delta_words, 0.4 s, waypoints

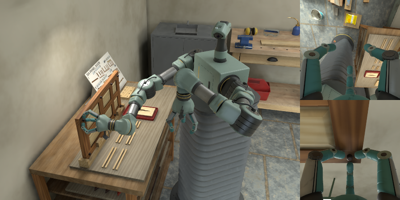R -369 881 1215, -96 -1 27, -23 -50 -84, 27, tips 0 -22 132, 19 10 132, -18 11 132. L 121 777 1008, 0 100 0, -94 0 -33, 80, tips 0 48 146, 41 -24 147, -41 -24 147. Base. Camera 2012, -1 53 85, 100 3 0

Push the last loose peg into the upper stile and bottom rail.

R right 13 down 20 near 3 tipright 1 open 1t500500499i500500500m499500500 L right 0 open 1t500499500i500500500m500500500 B500500500
